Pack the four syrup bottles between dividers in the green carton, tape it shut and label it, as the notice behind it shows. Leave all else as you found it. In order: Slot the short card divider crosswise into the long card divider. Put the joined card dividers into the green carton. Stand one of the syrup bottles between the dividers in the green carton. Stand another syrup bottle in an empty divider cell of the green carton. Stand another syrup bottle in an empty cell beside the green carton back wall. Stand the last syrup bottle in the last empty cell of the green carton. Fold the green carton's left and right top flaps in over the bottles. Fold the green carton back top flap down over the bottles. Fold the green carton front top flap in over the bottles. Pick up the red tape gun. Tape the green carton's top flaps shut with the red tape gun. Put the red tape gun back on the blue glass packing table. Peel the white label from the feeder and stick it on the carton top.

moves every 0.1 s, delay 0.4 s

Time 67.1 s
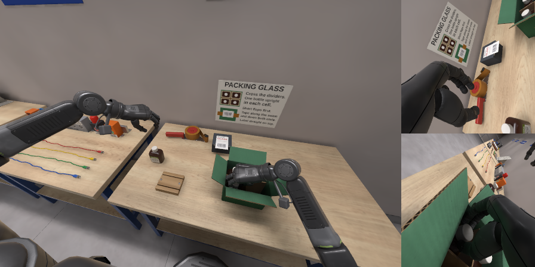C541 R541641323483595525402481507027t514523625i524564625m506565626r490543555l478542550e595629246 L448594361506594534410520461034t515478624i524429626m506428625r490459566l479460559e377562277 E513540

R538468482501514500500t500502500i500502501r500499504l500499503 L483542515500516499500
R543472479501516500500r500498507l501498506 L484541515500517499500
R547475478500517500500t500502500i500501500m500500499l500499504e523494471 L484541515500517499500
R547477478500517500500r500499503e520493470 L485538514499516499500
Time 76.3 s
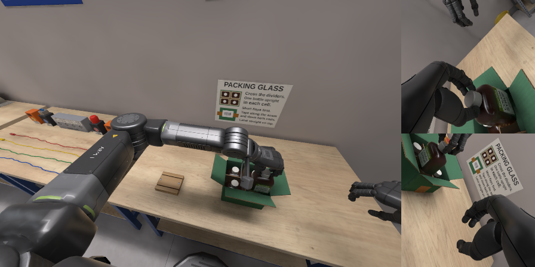C541 R621606288514594531450480584031t515523625i524569625m506570625r490540566l479540559e614619203 L563612318522595523403520511025t516476625i524437625m506436625r490457556l478458551e451569324 E513540

L499536499e502522495
L499532499e502521495
L499524499e502516496
L498517500e501511497
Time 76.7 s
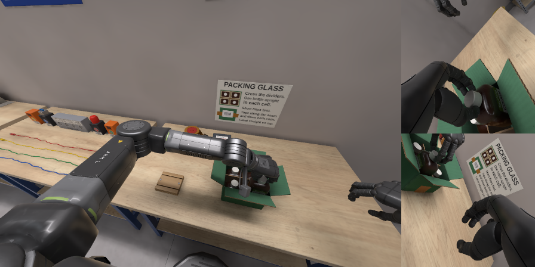C541 R621606288514594531450480584031t515523625i524569625m506570625r490540566l479540559e614619203 L563624318520595523402518511025t515476625i524437625m506436625r490457556l478458551e452575323 E513540

L498514499
L498511499
hold
hold
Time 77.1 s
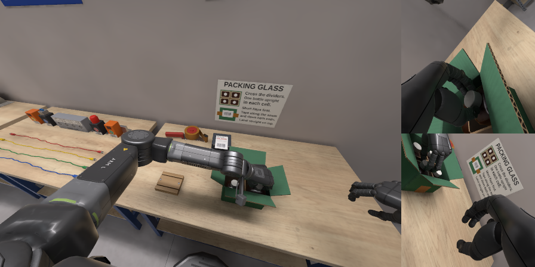C541 R621606288514594531450480584031t515523625i524569625m506570625r490540566l479540559e614619203 L563636318520595523402518511025t515476625i524437625m506436625r490457556l478458551e453583321 E513540

hold
hold
hold
hold
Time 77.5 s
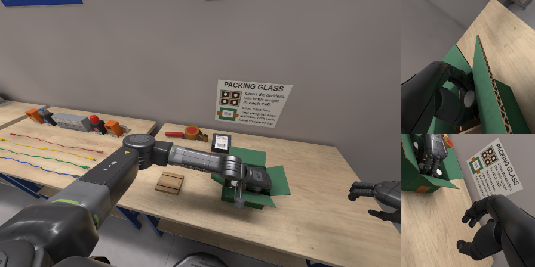C541 R621606288514594531450480584031t515523625i524569625m506570625r490540566l479540559e614619203 L563641318520595523402518511025t515476625i524437625m506436625r490457556l478458551e453586321 E513540

hold
Rt500506500i500496500m501496500 Lt500488497i499505498m500504498
Lt499500500i500501500m500501500
Ri500496500m500496500 Lt500501500i500499500m500499500
R498500500501499500500t500505500i500496500m500495500 L498496500t500501500i500498500m500498500
R493507505503494503500t500504500i500496500 L497484500t500501500i500498500m500498500
R488516511506488506500t500500499i500501500m500501500 L495471502500500499500t500502500i500497500m500497500
R484522516508483509500t501506498i499497499m500498499r500500499 L484465511499501495500t500501500i500497500m500497500r500500501l500500501
